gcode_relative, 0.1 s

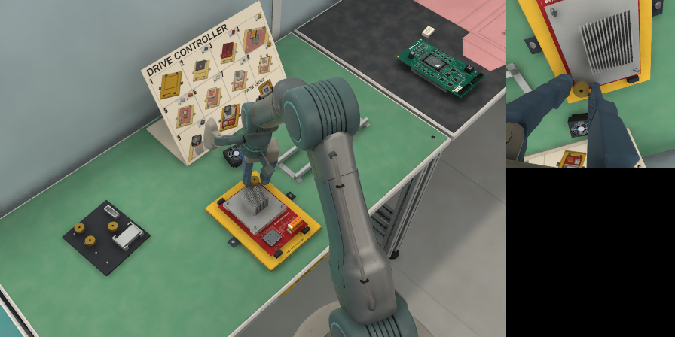R 565 -144 51, 6 8 -99, 47 88 10, 31. Base. Camera -120 407 1273, 46 -38 -80, -63 -78 1

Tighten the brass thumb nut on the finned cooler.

G91 G1 X-3.2 Y0.3 Z0.0 A-0.1 B0.0 C13.0 S31.0
